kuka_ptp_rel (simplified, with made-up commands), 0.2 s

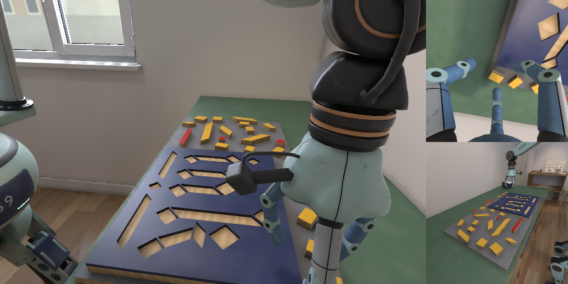R joints 8 51 57 1 65 -90, 635 -87 98, -1 0 -100, 14 99 0, 65, tips 0 -47 147, 32 18 147, -32 18 147. Torso joints 277. Base. Camera 559 -284 324, -16 89 -43, 98 19 2

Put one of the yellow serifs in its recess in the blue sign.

PTP_REL {A1 -1.01, A2 9.66, A3 -15.63, A4 0.02, A5 6.25, A6 2.32}
GRIP(44.3)
SET_thumb({thumb_x 0.0, thumb_y 8.6, thumb_z 0.0})
SET_index({index_x -5.6, index_y -3.3, index_z 0.1})
SET_middle({middle_x 5.6, middle_y -3.3, middle_z 0.1})
